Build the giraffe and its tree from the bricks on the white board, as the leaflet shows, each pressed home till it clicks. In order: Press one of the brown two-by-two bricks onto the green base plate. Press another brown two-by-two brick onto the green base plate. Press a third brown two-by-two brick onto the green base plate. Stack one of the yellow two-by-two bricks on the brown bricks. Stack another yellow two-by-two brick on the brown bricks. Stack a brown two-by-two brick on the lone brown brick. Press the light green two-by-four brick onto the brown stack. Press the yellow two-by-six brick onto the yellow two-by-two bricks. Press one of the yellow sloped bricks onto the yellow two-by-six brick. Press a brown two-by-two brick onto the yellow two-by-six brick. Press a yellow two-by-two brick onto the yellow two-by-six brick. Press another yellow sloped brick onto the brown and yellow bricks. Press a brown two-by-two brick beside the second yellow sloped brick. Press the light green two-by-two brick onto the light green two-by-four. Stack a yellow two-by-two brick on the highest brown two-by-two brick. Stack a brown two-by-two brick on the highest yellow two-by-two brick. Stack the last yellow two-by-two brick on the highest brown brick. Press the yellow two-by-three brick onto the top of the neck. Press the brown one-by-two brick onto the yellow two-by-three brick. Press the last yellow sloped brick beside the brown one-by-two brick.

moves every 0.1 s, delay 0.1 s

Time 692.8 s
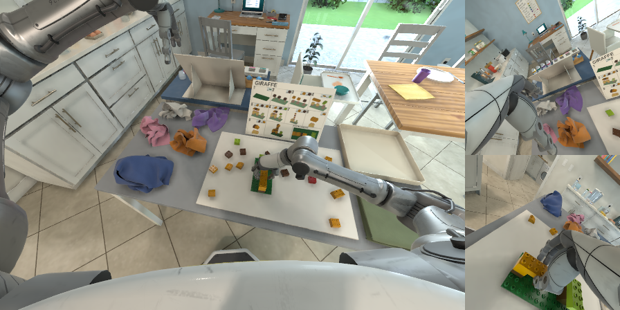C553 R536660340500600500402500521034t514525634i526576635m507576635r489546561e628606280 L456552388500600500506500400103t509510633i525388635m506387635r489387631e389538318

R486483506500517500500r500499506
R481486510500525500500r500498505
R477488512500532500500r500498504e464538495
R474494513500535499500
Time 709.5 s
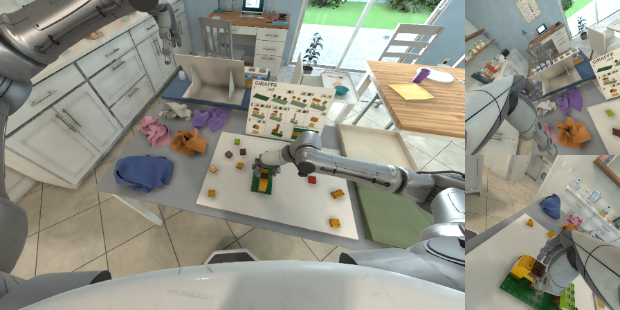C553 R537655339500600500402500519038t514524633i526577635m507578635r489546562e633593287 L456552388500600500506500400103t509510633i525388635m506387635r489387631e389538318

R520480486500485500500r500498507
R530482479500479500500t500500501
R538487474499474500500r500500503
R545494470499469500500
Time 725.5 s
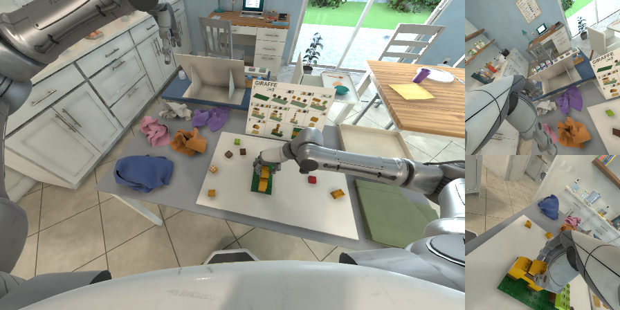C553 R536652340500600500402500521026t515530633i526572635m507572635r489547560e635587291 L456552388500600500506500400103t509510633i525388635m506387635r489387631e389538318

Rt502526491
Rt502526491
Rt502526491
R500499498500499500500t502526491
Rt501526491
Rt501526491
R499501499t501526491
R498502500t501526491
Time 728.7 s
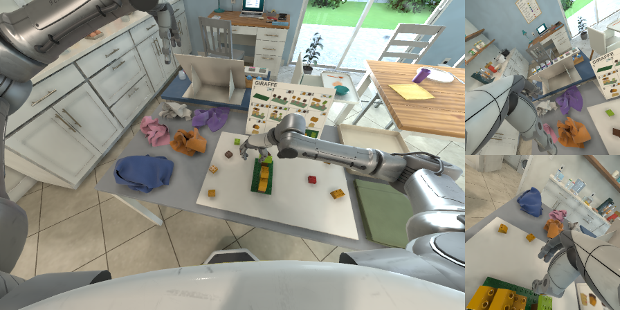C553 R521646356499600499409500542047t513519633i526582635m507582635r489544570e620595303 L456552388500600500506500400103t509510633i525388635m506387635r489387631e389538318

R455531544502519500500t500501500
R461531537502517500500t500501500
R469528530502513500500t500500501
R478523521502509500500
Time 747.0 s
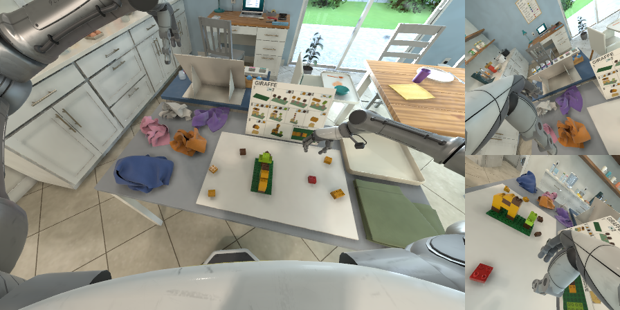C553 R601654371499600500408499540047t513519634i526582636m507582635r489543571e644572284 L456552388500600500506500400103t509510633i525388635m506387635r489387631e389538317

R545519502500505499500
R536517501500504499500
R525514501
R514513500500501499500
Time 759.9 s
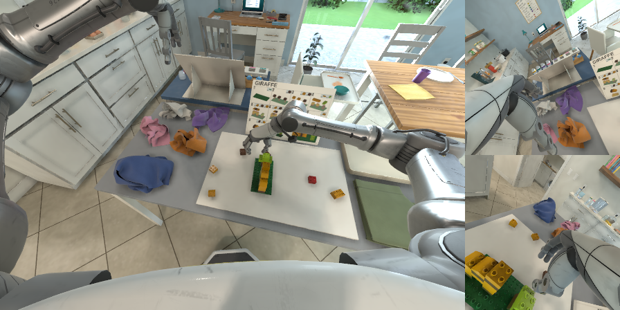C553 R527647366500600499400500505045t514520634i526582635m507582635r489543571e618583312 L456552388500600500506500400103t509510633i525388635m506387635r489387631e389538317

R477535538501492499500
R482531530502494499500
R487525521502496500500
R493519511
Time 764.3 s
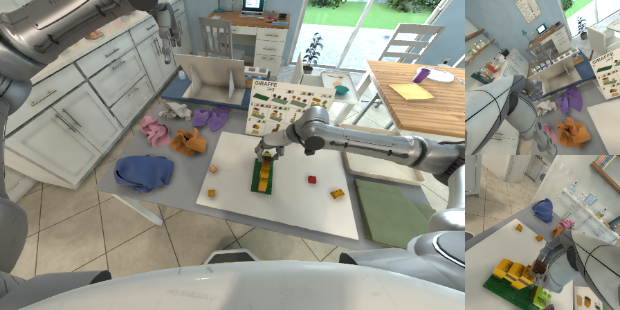C553 R538638348500600501402500519026t515530634i525572635m508572635r489546560e635576297 L456552388500600500506500400103t509510633i525388635m506387635r489387631e389538318

R499504500t502528490
Rt501528490i498486496
Rt501529490
Rt501529490
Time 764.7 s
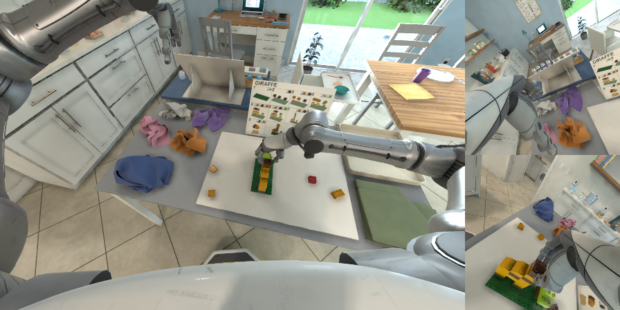C553 R538641347500600500402500519026t515530634i525572635m508572635r489546560e635577296 L456552388500600500506500400103t509510633i525388635m506387635r489387631e389538317

Rt501528490
Rt501528490
Rt501528490
Rt501528490
Rt501528490
Rt501528490
R498499499t501528490
Rt501528490
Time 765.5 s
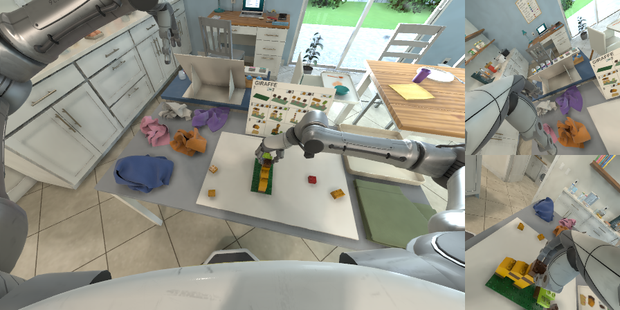C553 R538641347500600500402500519026t515530634i525572635m508572635r489546560e635577296 L456552388500600500506500400103t509510633i525388635m506387635r489387631e389538318

Rt501528490
Rt501528490
Rt501528490
R500499498t501528490
Rt501528490m498485494
R501500498500499500500t501528490
R500500499t501528490m499485494
R499501500t501529490i499486496
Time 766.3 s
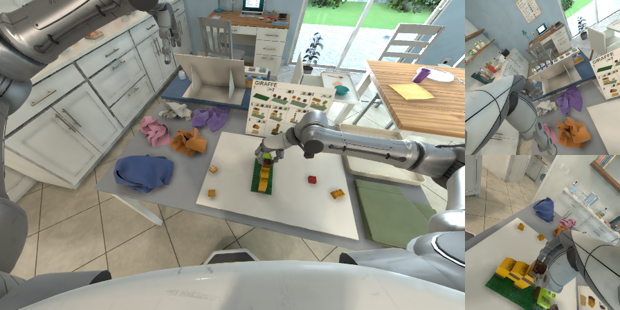C553 R538641347500600500402500519026t515530634i525572635m506572635r489546560e635577296 L456552388500600500506500400103t509510633i525388635m506387635r489387631e389538318

R498502500t500529490
R499504500t500529490
R500505499t500528490
R500507498t500528490i498487496
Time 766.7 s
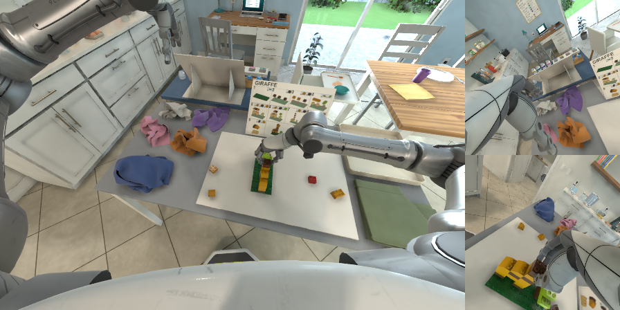C553 R538642347500600500402500519026t515530634i526572635m507572635r489546560e635578296 L456552388500600500506500400103t509510633i525388635m506387635r489387631e389538317

R500509498t500528490m499486494
R501508498t500528490
Rt500529489
Rt500529489
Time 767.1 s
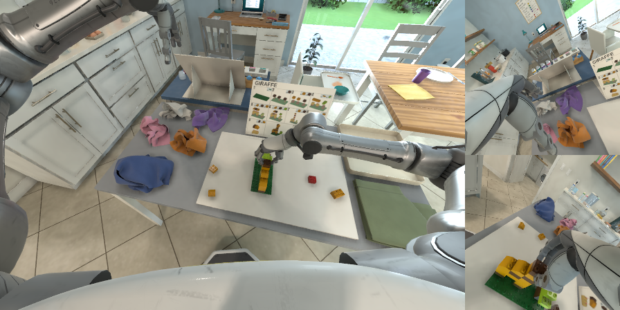C553 R538643348500600500402500518025t515530633i526572635m507572634r489546560e635579297 L456552389500600500506500400103t509510633i525388635m506387635r489387631e389538318

Rt500529489
Rt500529490
R500505498t500515496i499493499m500493498
R500504498t500500501i500499500m500499500
R500503498t500499500i500501500m500501500
R500501499
R500498499t500500499i500501500m500501500
R499496498i500501500m500501500
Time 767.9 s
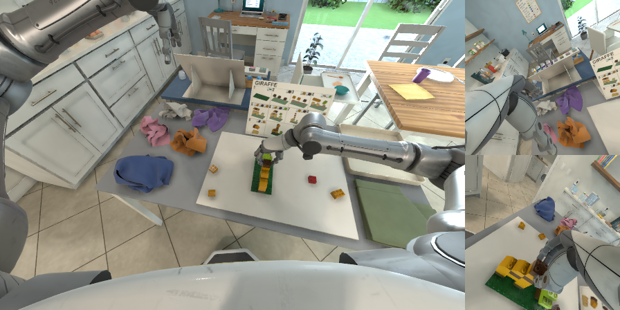C553 R538643347500600500402500518030t515527634i526573635m507573635r489546560e635579296 L456552388500600500506500400103t509510633i525388635m506387635r489387631e389538318

R498492498t499496500i500505500m500505500r500500501
R497485499t499492500i500509500m500508500r500498505
R489480501500503500500t499491500i500507500r500499506
R477479504500506500500t499495500r500499506
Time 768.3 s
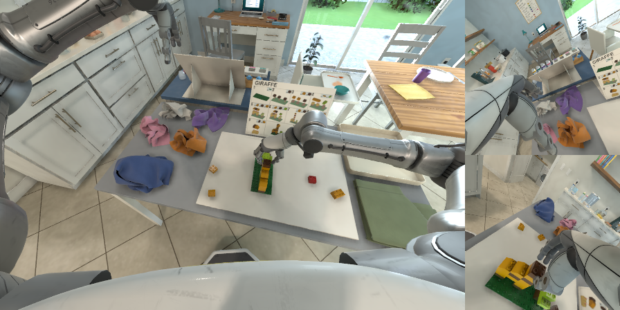C553 R537640347500600500402500519038t514524633i526578635m507578635r489546561e635577297 L456552388500600500506500400103t509510633i525388635m506387635r489387631e389538318

R464485506500509499500r500499506
R453495508500512499500t500501501r500499505
R445509509501514500500
R441523509501515500500
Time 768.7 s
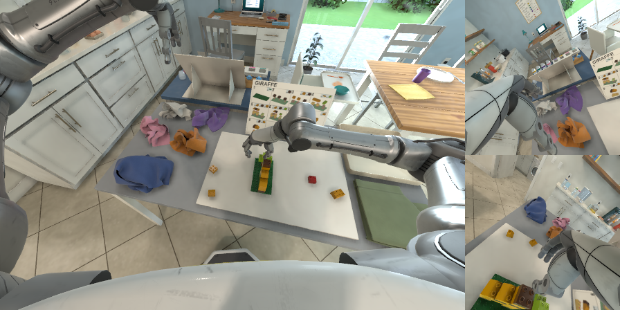C553 R523634350501600499405501531047t513519634i526582635m507582635r489544570e626583305 L456552388500600500506500400103t509510633i525388635m506387635r489387631e389538318

R440533509501515500500
R441538509501515500500
R446540508502514500500
R451539507502512501500
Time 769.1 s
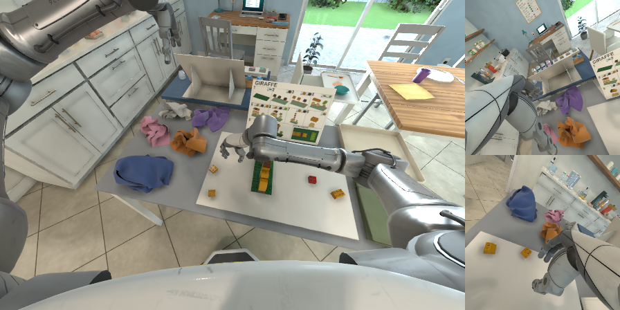C553 R499647355501600498414501551046t513520634i526582635m507582635r489544571e602603311 L456552388500600500506500400103t509510633i525388635m506387635r489387631e389538317

R459535506502511501500
R467530505502509500500
R477524503501506500500
R487520501501503500500e483508496
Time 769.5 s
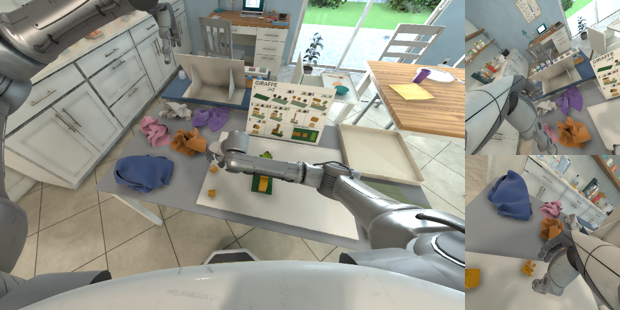C553 R481661358501600499423501564046t513520634i526582635m507582635r489544571e582616309 L456552388500600500506500400103t509510633i525388635m506387635r489387631e389538317

R495514500
R499507499501501501500
hold
hold
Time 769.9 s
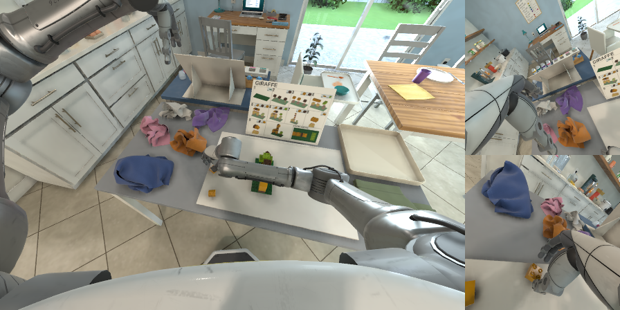C553 R477668359500600499426501567046t513520634i526582635m507582635r489544571e577619307 L456552388500600500506500400103t509510633i525388635m506387635r489387631e389538317

hold
R501500499
hold
hold
hold
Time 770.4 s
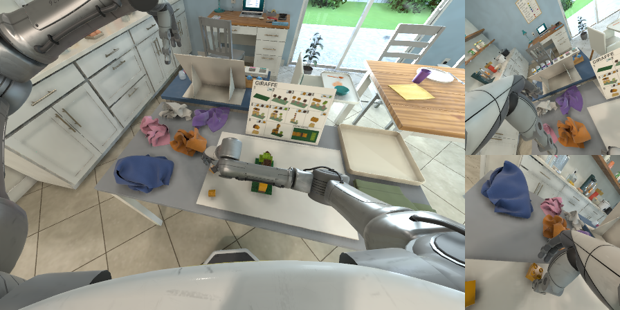C553 R477668359500600500426500567046t513520634i526582635m507582635r489544571e577619307 L456552388500600500506500400103t509510633i525388635m506387635r489387631e389538317

hold
hold
R502499500
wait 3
R501506499t501504500i500497501m500497501
R501512499t501507500i500494500m500494500
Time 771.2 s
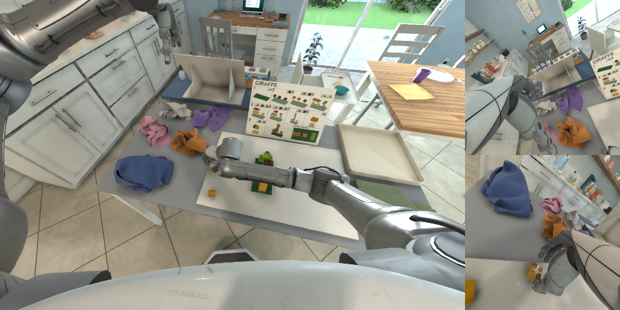C553 R477668359500600500426500567046t513520634i526582635m507582635r489544571e577619307 L456552388500600500506500400103t509510633i525388635m506387635r489387631e389538317

R500512499t502510500i500491500m500491500
R500507499t502510500i500494500m500490500
R501503499t501504500i500495500m500495500
Rt500500499i499499500m499500500
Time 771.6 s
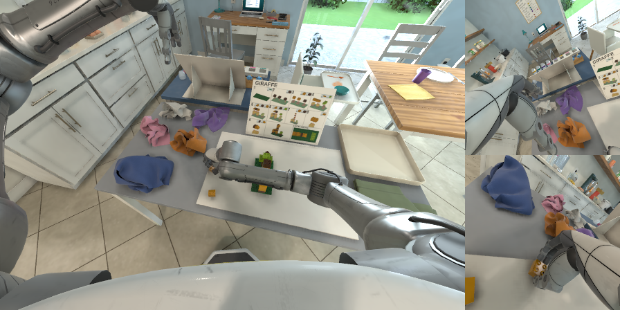C553 R477673359500600500426500567029t515528634i526574635m507574635r489544571e577620305 L456552388500600500506500400103t509510633i525388635m506387635r489387631e389538317

Rt501512496i499494498m499495497r500500499
Rt502524492i498489496m499489495r500500497
R501499499t503531489i498484495m500485494
R501496499t503530490r500500497
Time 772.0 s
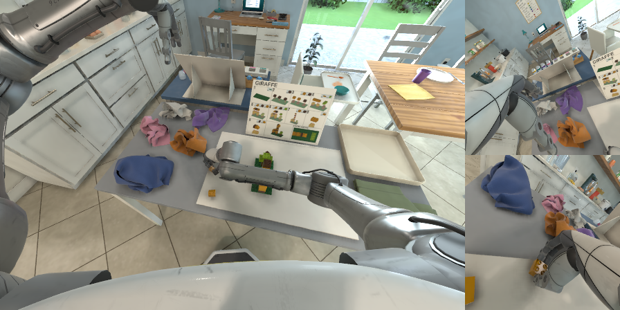C553 R477673359500600500426500567027t515530633i526573635m506573635r489544570e577621305 L456552388500600500506500400103t509510633i525388635m506387635r489387631e389538317

R502488498t503530490r500500497
R506480498500498500500t502529489r500500497
R517473496500495500500t502529489r500500497
R529467494500493500500t502529489r500501497
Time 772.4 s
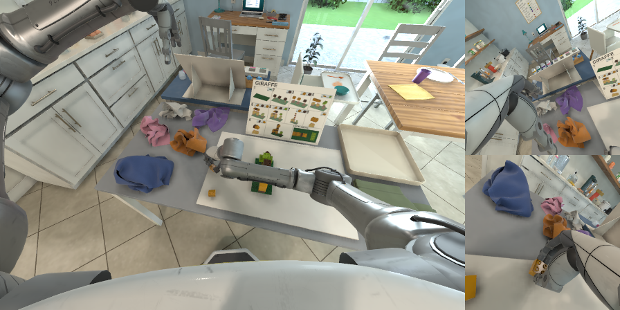C553 R479667358500600500424500565026t515531634i526573635m507573635r489544565e579619306 L456552388500600500506500400103t509510633i525388635m506387635r489387631e390538317

R542460492500490500500t502529489r500501497
R550455490500488500500t502529489m499485494r500501497e556461509
R554454488499486500500t502529489r500501498
R557456488499486499500t502529489r500501498
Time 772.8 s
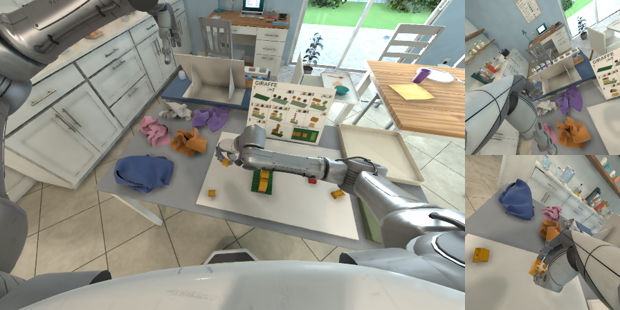C553 R497650355500600501415499553026t515531634i526573635m507573635r489545562e598608309 L456552388500600500506500400103t509510633i525388635m506387635r489387631e389538317

R558459488499486499500t502529489r500501499
R557464488498485500500t502529489
R553472489498486500500t502529489
R548482490499488500500t502529489
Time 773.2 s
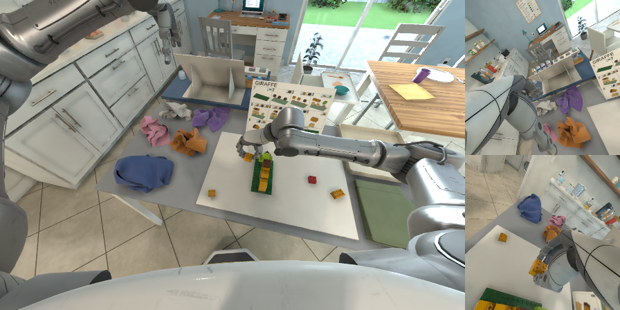C553 R521635350500600501406499534026t515531634i526573635m507573635r489546560e622587306 L456552388500600500506500400103t509510633i525388635m506387635r489387631e389538317

R540493492499490500500t502529489
R532502493499492499500t502529489
R521508496499495499500t502529489
R510511498499497500500t501529489
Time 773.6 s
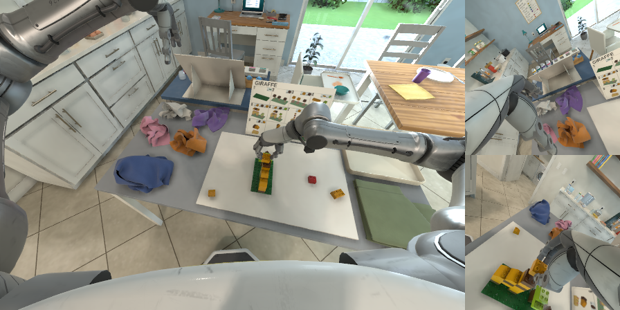C553 R536632347500600501402500522026t515531634i526573635m507573635r489546560e635573298 L456552388500600500506500400103t509510633i525388635m506387635r489387631e389538318

R502508499t501529489
R499504500t501529489
Rt501529489
Rt501529489
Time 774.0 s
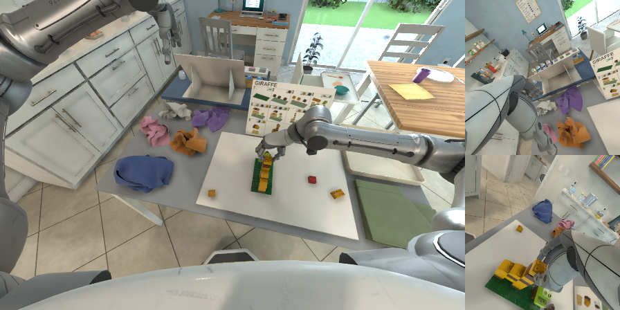C553 R538636347500600500402500520026t515531634i526573635m507573635r489546560e636573297 L456552388500600500506500400103t509510633i525388635m506387635r489387631e389538317

Rt501529489
Rt501529489
Rt501529489
Rt501529489
Rt501529489
Rt501529489
Rt501529489
R498499498t501529489
Rt501529489
Rt501529489
Rt501529489
Rt500529489
R500499499t500529489
R501499498t500529489
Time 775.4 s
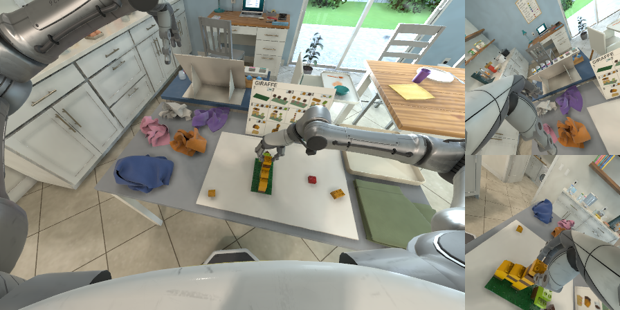C553 R538636347500600500402500520026t515531634i526573635m507573635r489546560e636573297 L456552388500600500506500400103t509510633i525388635m506387635r489387631e389538317

R502499498t500529489
R501500499t500529489
R499501500t500529489
R498502500t500529489
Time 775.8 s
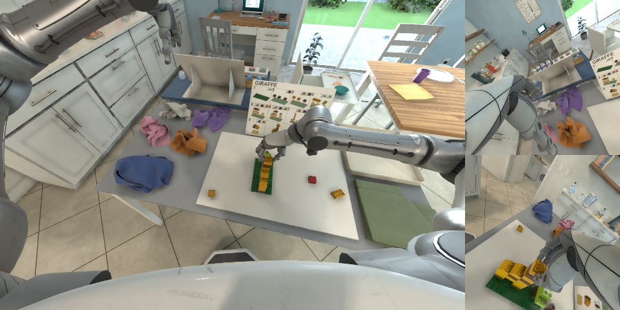C553 R538636347500600500402500520026t515531634i526573635m507573635r489546560e636573297 L456552388500600500506500400103t509510633i525388635m506387635r489387631e389538318

R499504500t500529489
R500505499t500529489
R500506497t500529489
R501509497t500528489
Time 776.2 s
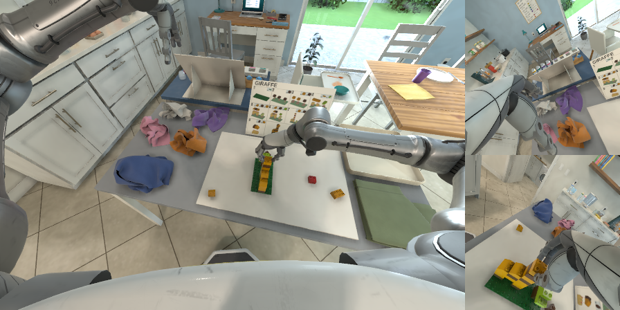C553 R538637348500600500402500520025t515531634i526573635m507573635r489546560e636574297 L456552388500600500506500400103t509510633i525388635m506387635r489387631e389538318

R501508498t500528490
Rt500528490
Rt500528490
Rt499528490
Rt499528490
Rt499515496i499493498m499492498
R500504498t500500501i500499500m500499500
R500502498t500499500i500501500m500501500
R500501498
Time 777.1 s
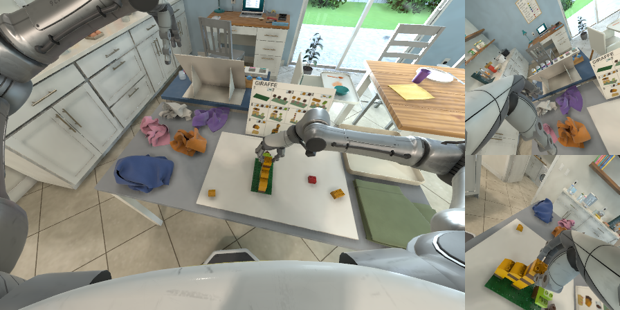C553 R538638348500600500402500520027t515530634i526573635m507573635r489546560e636574297 L456552388500600500506500400103t509510633i525388635m506387635r489387631e389538318

R500498499t500500499i500501500m500501500
R499496499i500501500m500501500
R500492498500499500500t499496500i500505500m500505500
R501485498500498500500t498490500i500509500m500509500r500498505
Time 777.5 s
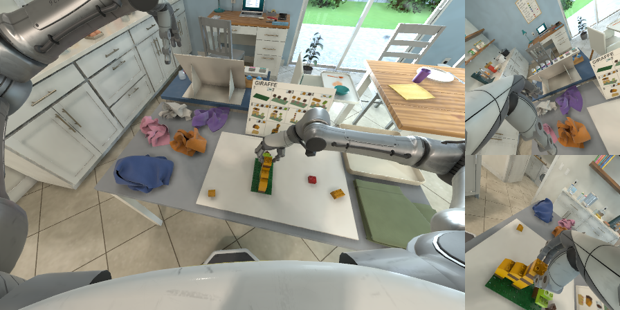C553 R538638347500600500402500520031t515528633i526575635m507575635r489546560e636574297 L456552388500600500506500400103t509510633i525388635m506387635r489387631e389538317

R508480497500494499500t499491500i500507500m500507500r500499506
R518479495500488499500t499495500m500503500r500499506
R528482492500480500500i500499500r500499506
R538488490500473500500i500499500r500499505
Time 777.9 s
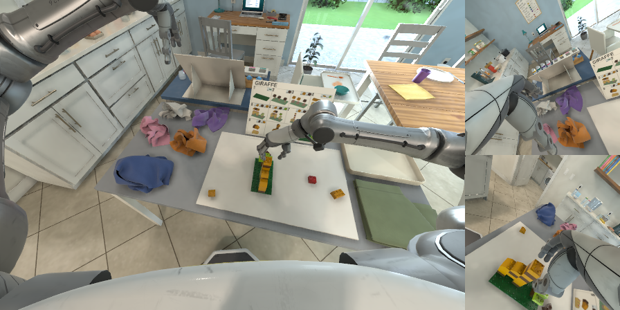C553 R542631346501600500401501510047t514519633i526583635m507583635r489545566e638567296 L456552388500600500506500400103t509510633i525388635m506387635r489387631e389538317

R545497488499468500500r500499504
R550506487499464500500
R552514486499462500500
R553519486498462499500
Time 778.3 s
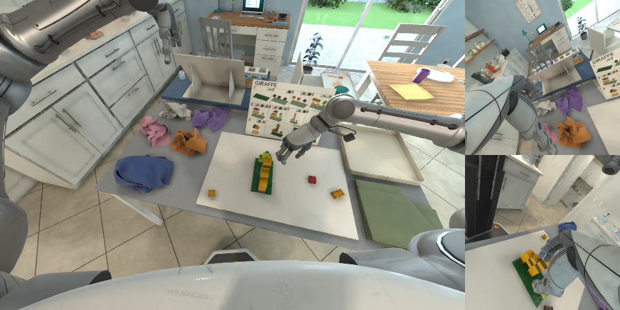C553 R560630342500600501406500466046t514520634i526582635m507582635r489544571e642559292 L456552388500600500506500400103t509510633i525388635m506387635r489387631e389538318

R553522486498462499500
R552524486499463499500
R552526486500463498500
R552529486500463498500e497508503
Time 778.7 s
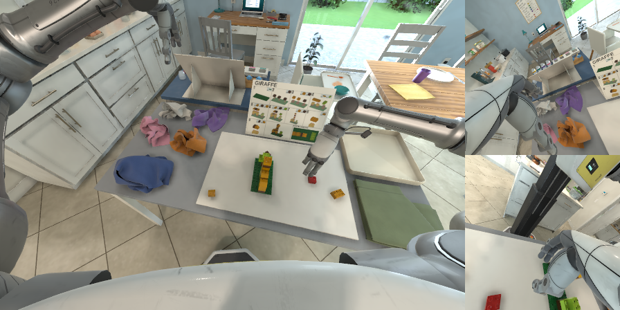C553 R583639336498600501438500422046t514520634i526582635m507582635r489543571e643561290 L456552388500600500506500400103t509510633i525388635m506387635r489387631e389538317

R550531486499464498500
R549532487500465498500
R545531487500467498500
R540528488500471498500
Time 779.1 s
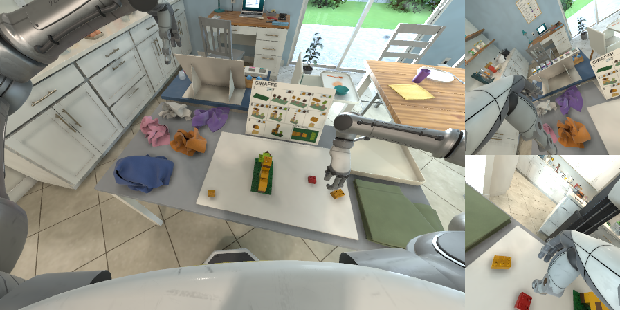C553 R605652331499600500486500401046t514520634i526582635m507582635r489543571e643565288 L456552388500600500506500400103t509510633i525388635m506387635r489387631e389538317

R534524490500475498500
R528520492501479498500
R520517493501485499500
R511515496500492499500
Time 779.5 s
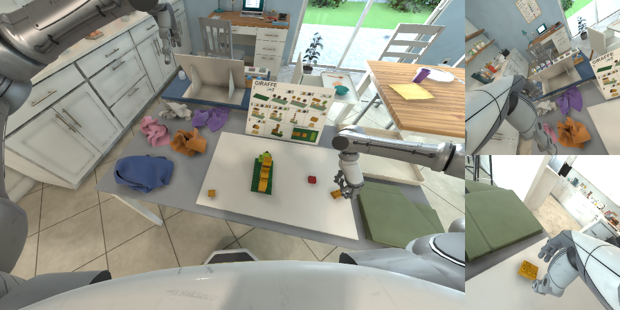C553 R620663327499600500523500403046t514520634i526582635m507582635r489543571e644568285 L456552388500600500506500400103t509510633i525388635m506387635r489387631e389538318

R504511497500496499500
R501506498
R500502499
hold
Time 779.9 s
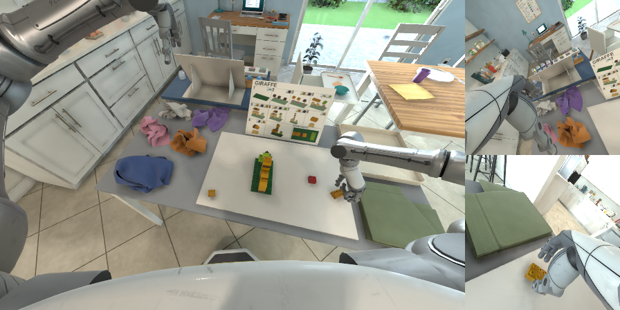C553 R623668326500600500531500405046t514520634i526582635m507582635r489543571e644570285 L456552388500600500506500400103t509510633i525388635m506387635r489387631e389538317

R499499499
hold
hold
R499506499t500503500i500497500m500497500
R499512499t501506500i500494500m500494500
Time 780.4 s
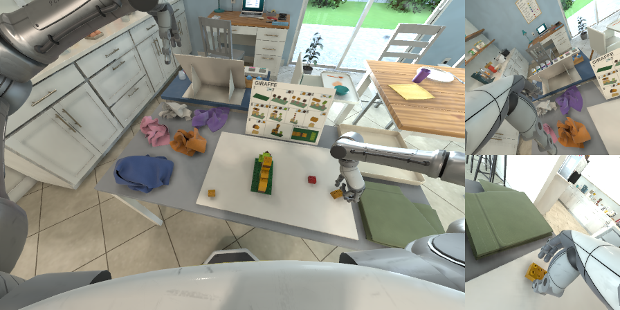C553 R623668326500600500531500405046t514520634i526582635m507582635r489543571e644570285 L456552388500600500506500400103t509510633i525388635m506387635r489387631e389538318

R499511499t501509501i500491501m500491501
R499507499t502510500i500489500m500489500
R499503499t500502500i500499500m500499500
Rt501513497i499493498m499494498r500500498
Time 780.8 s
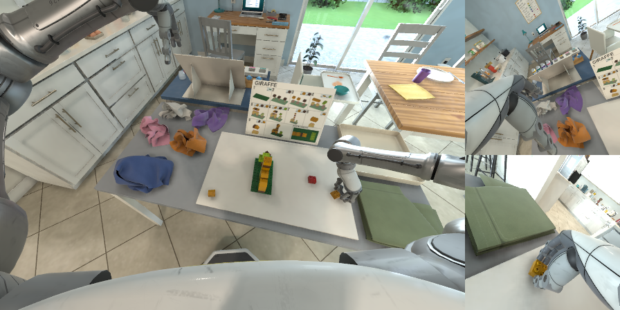C553 R623673326500600500531500405029t515528634i526572636m507573636r489543571e642574285 L456552388500600500506500400103t509510633i525388635m506387635r489387631e389538317

Rt502525492i498488496m499489495r500500497
Rt503531489i498484495m499485494r500500497
R499498499t503530489r500500497
R499496499t503530489i498484495m499485494r500500497
